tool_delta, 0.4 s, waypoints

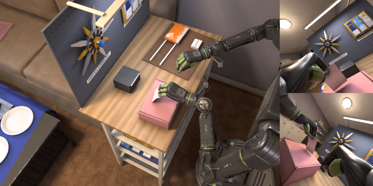R 148 1085 840, -65 73 -21, -69 -68 -22, 0, tips 14 43 123, 23 51 125, 4 50 126, -13 51 122, -28 53 109. L 48 1047 693, -65 64 40, 59 76 -26, 0, tips 15 -45 122, 17 -55 124, 5 -53 124, -12 -48 121, -27 -53 109. Base. Camera 1222, -5 84 54, 100 6 0

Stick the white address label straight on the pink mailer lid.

R533574575502522477501t501501500i500498499m500499499r500500500l500501500 L498547508506500501500t501483492i503517493m500507497r500501499l500500500 B500500500
